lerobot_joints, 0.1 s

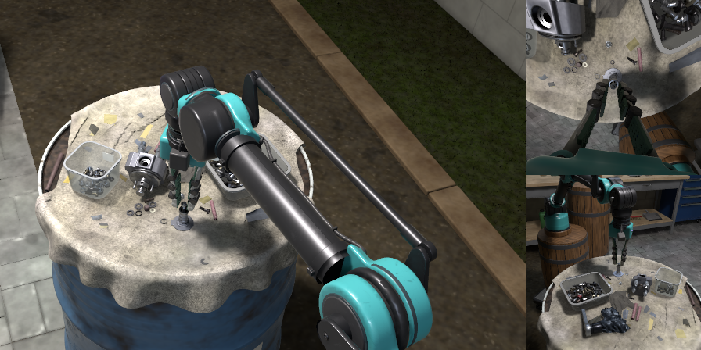R joints -53 51 91 0 90 -136, 717 634 77, 0 0 -100, 15 -99 0, 17. Camera -99 260 1009, 70 19 -69, 36 -93 11
{"j1.pos": -53.0, "j2.pos": 51.0, "j3.pos": 90.9, "j4.pos": 0.0, "j5.pos": 90.0, "j6.pos": -135.7, "grip.pos": 15}

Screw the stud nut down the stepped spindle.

{"j1.pos": -53.0, "j2.pos": 51.1, "j3.pos": 90.9, "j4.pos": 0.0, "j5.pos": 90.0, "j6.pos": -137.9, "grip.pos": 15}
